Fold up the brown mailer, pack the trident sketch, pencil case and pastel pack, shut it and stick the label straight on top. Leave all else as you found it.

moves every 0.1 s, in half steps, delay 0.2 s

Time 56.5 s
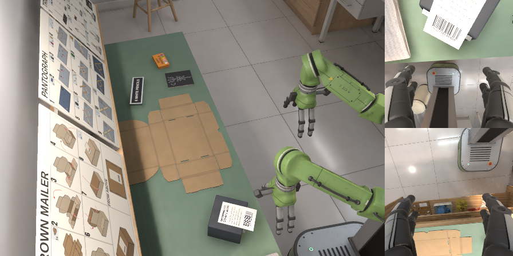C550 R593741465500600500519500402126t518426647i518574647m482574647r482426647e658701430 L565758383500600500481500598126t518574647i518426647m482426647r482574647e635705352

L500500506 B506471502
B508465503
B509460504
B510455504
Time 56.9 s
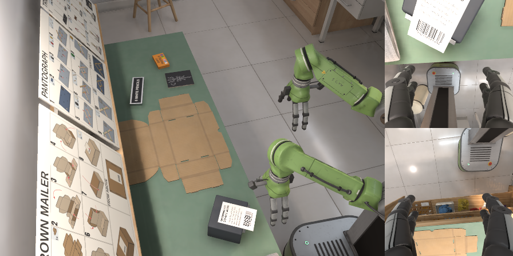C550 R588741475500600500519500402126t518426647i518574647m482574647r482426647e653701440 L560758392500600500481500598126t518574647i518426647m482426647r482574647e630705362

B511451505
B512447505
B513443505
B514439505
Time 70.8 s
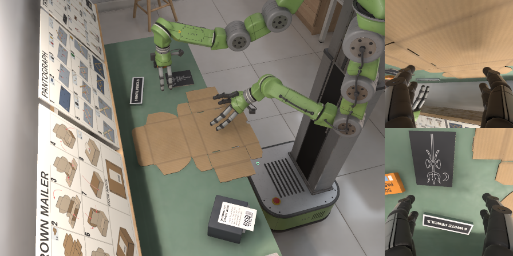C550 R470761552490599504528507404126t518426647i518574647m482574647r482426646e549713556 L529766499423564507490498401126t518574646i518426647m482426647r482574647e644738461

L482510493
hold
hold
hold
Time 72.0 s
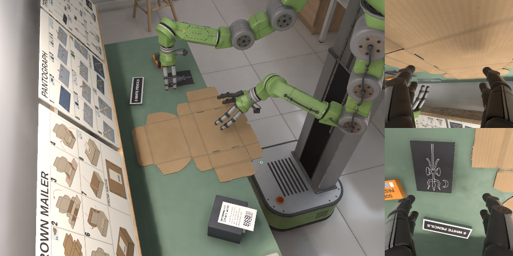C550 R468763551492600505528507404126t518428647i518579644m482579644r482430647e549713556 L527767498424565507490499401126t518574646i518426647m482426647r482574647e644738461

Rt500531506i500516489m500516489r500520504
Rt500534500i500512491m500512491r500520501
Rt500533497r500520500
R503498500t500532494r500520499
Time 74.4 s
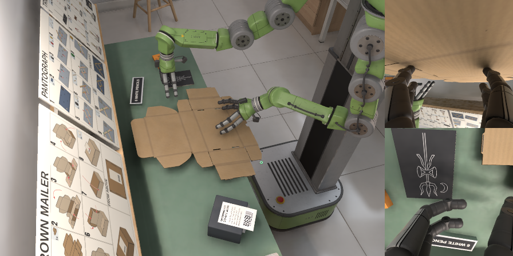C550 R467775551493600500527502404067t518521620i518604628m482604628r482517620e548714557 L528775498412547505490492401126t518574646i518425646m482426647r482574647e649737457

R504510493t500500497 L507510501492500519500
R508510472498500499500 Li500501501
R514510449 Lt501499500
R519508437t500500499
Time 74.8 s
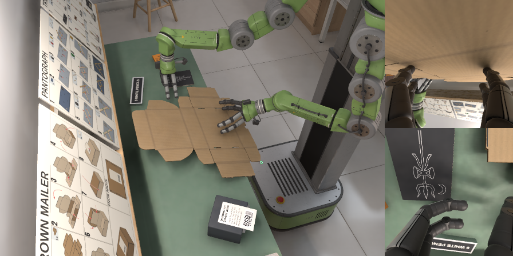C550 R467777549493600498527500404067t518521616i518604628m482604628r482517619e548715557 L529775499407536504491487401126t518575647i518427647m482426647r482574647e650736455

R520508436
R518506439 Lt502498500i500500499
R518506442i500502498
R517504443i500503497 Lt502498501
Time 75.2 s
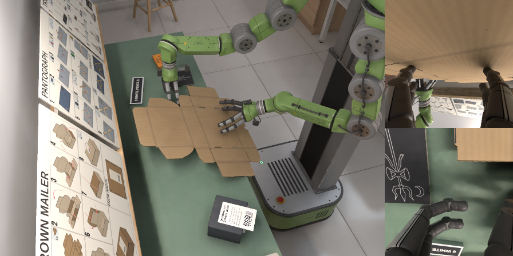C550 R471779536494600498527500404067t518521615i518603628m482604628r482517619e551716551 L529775499407536504491487401126t518575646i518426647m482426647r482574647e650736455

R517504446i500503497 Lt502497501
R511500465i500503497
R506500484 Lt502497501
Rm500503497 Lt502496502i500500501
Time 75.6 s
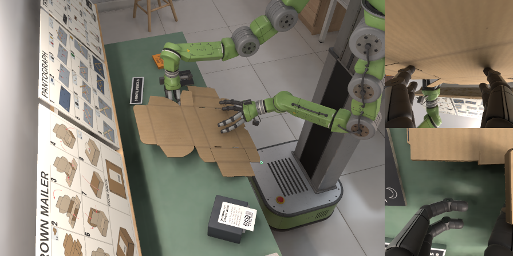C550 R474780527494600498527500404069t518521615i518605626m482604628r482517619e552717547 L529775499407536503491486401126t518575646i518426646m482426647r482574647e650736455

hold
Rm500503497
hold
hold
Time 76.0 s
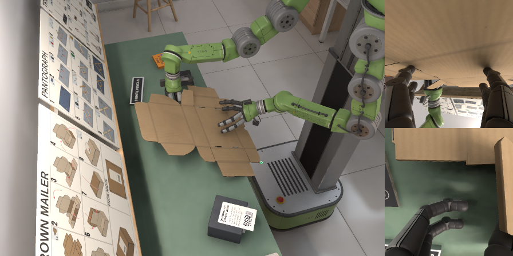C550 R474780526494600498527499404070t518521615i518607625m482605627r482517619e552717547 L529775499407536503492486401126t518575646i518426647m482426647r482574647e650736455

L497512495503500490500
L492516494506500481500t502496502
R500498500500500500500 L492520494508500475500
R500500500498500499500 L492522494509502474500
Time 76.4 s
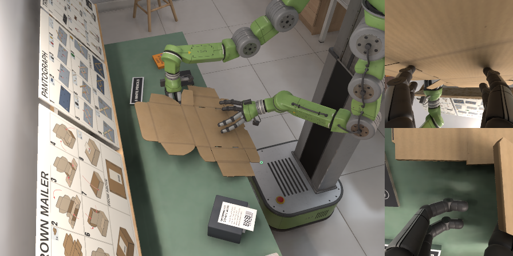C550 R474780526494600498527500404070t518521615i518607625m482606626r482517619e552717547 L529775499409541503491487401126t517575647i518426647m482426647r482574647e649737456

R500502500495500496500 L491522492511502475500t504495501
R500502497494500495500 L492524494511502475500i500500499
R500500497494500495500 L492524494512504474500t505495501
R503500497494500495500 L494526495515504473500t506495502
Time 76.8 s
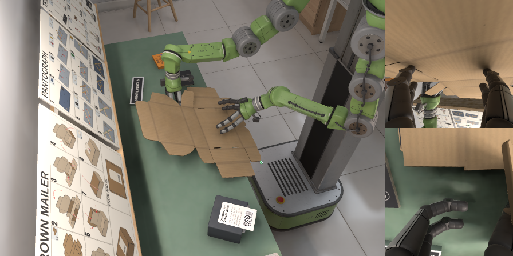C550 R474780526496600496527497404070t518521615i518607625m482606626r482517619e551716548 L528776498415553503491491401126t516574646i518425647m482426647r482574647e647737458

R511496499489498491500 L497526495514504478500
R524492500482498487500i500500499m500499501 L498528496514504480500t507493503
R533480499478498489500i500503497m500501499 Li500500501
R538468496481498492500i500503497m500500499
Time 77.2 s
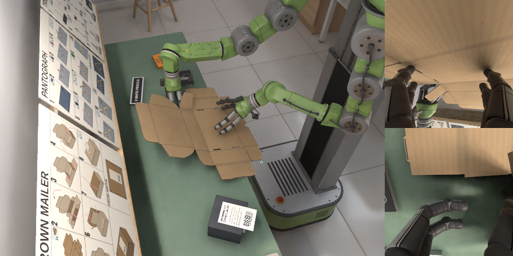C550 R477780527502599489526489404063t518521615i518600632m482606626r482517619e550716550 L527776498424565504491495401126t515576646i518426646m482426647r482574647e643738461

R536458491i500508493m500499501 Lt508491503
R536456491503496500500i500513489m500498502
R539464491513494503500i500516487 Lt509490504
R531480492512494502500i500516487 Lt509486506
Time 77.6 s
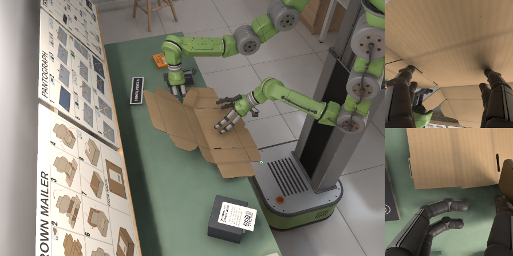C550 R483773527504599483525483405053t518521615i518590639m482605627r482517619e555719552 L527775499424565503492495400126t515580644i518426647m482426647r482574647e643738462

Ri500516487 Lt510480508
Ri500516487 L492534485513508498500t510475509
Rt500500499 Lt510471510
Lt510468511
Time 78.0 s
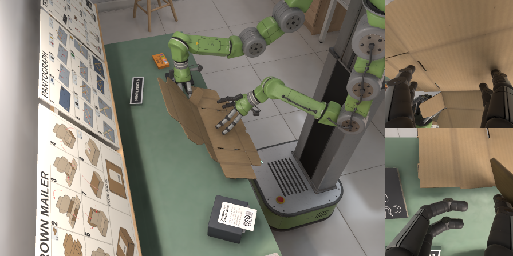C550 R486770527502599489525489404053t518521615i518590639m482604628r482517619e558720551 L528775500425566503492496400126t517588640i518426647m482426647r482574647e642738462

Ri500516487 Lt510465511
R498500496500500500500 L498500496500500500500t510462512
Lt510459512
Ri500514487 Lt506467507
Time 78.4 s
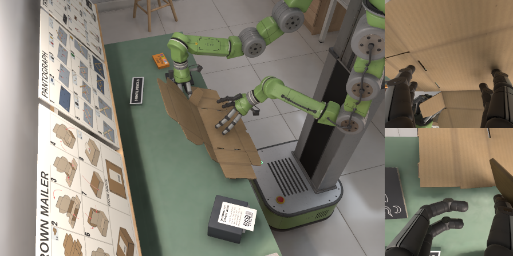C550 R486771527502599490525489404058t518521614i518595636m482604628r482517619e558720551 L528775499426568499494492400126t522578645i518426647m482426647r482574647e641738462

Lt500478504
Ri500507493 Lt499481503
Lt498482503
Ri500506494 L496520505t498484503
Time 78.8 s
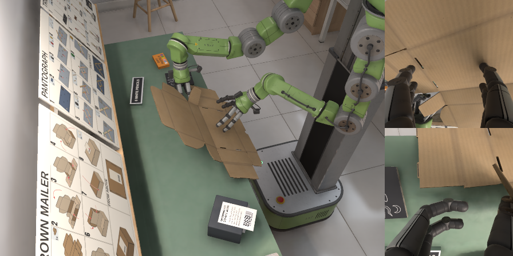C550 R486771527502599490525490404064t518521614i518601631m482604628r482517619e558720551 L528773498426567498495491401125t525567649i518426647m482426647r482574647e641739462

Ri500506494 Lt498485503
R498504496494498498500i500506494 L492536503520512498500t498486503
R494506492488496495500 L489560501531520498500t498487503
R502500494494494498500i500506494 L487568497533520499500t498486504
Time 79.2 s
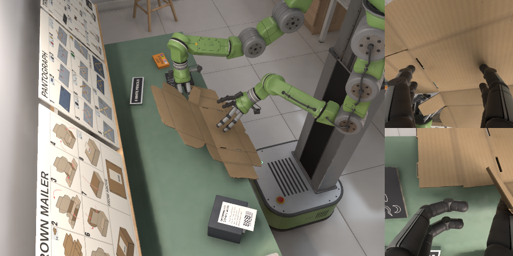C550 R486771527503599489525489404062t518521614i518598633m482604628r482517619e558720551 L528773499426567500495493400126t523570648i518426647m482426647r482574647e641738462

R494504498501500498500i500506494 L494504498501500498500t501479506i500501500m500501500r500499500
Ri500506494 L490500481488498498500t504467511
Ri500506494 Lt505476506
Ri500506494 Lt501504499
